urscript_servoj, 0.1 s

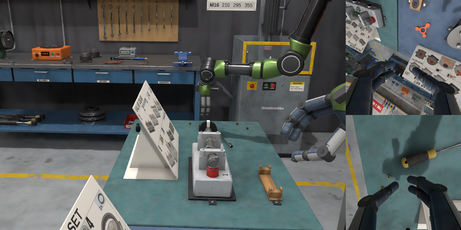R joints 16 10 78 -37 -74 -108, 518 -413 96, 0 1 -100, -13 99 1, 18, tips 0 -18 146, 12 16 146, -12 17 146. L joints 62 12 116 15 -95 -125, 409 573 357, 62 -33 -72, -1 91 -42, 36, tips 0 27 145, 12 -26 146, -12 -26 146. Torso joints 768. Base. Camera 602 1116 585, 4 -95 -32, -100 -5 1
servoj([0.2849, 0.1790, 1.3669, -0.6480, -1.2912, -1.8821]) # right
rq_move(219) # right
set_thumb([0.000, -0.018, 0.146]) # right
set_index([0.012, 0.016, 0.146]) # right
set_middle([-0.012, 0.017, 0.146]) # right
servoj([1.0878, 0.2028, 2.0206, 0.2656, -1.6604, -2.1840]) # left
rq_move(183) # left
set_thumb([0.000, 0.027, 0.145]) # left
set_index([0.012, -0.026, 0.146]) # left
set_middle([-0.012, -0.026, 0.146]) # left
set_torso([0.768])
set_base([0.000, 0.000, 0.0000])

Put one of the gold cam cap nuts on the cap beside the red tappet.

servoj([0.3538, 0.2796, 1.1248, -0.6944, -1.1874, -1.7759]) # right
rq_move(218) # right
set_index([0.012, 0.017, 0.147]) # right
set_middle([-0.012, 0.017, 0.147]) # right
rq_move(182) # left
set_thumb([0.000, 0.026, 0.145]) # left
set_index([0.012, -0.026, 0.147]) # left
set_base([0.000, 0.000, 0.0002])
